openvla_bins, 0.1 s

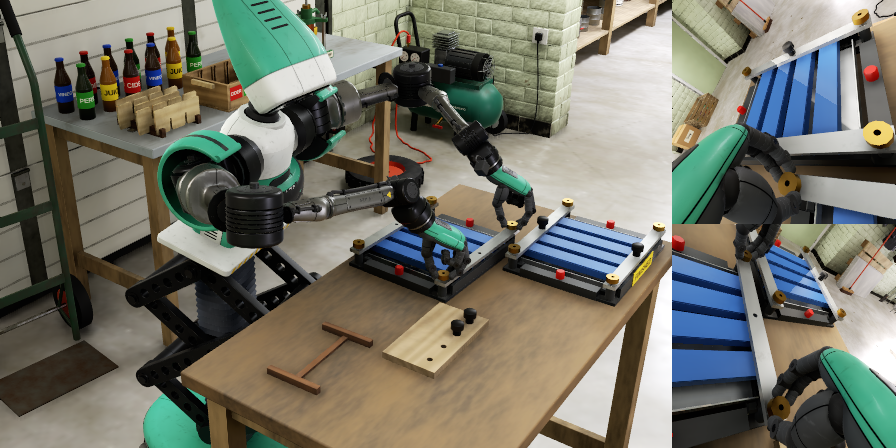R 215 97 1745, 0 89 46, 98 -10 19, 17, tips 15 31 124, 24 64 125, 6 63 124, -10 40 59, -21 40 53. L 395 -4 1942, 1 89 46, -100 -3 6, 17, tips 16 -32 123, 24 -64 125, 6 -63 125, -10 -40 59, -21 -40 53. Base. Camera 940, 0 -89 -45

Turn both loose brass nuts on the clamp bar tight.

128 128 128 128 163 146 7 128 128 128 128 128 128 128 128 128 128 128 127 128 129 127 128 128 128 128 163 146 6 128 128 128 128 128 128 128 128 128 128 128 128 128 128 128 128 128 128
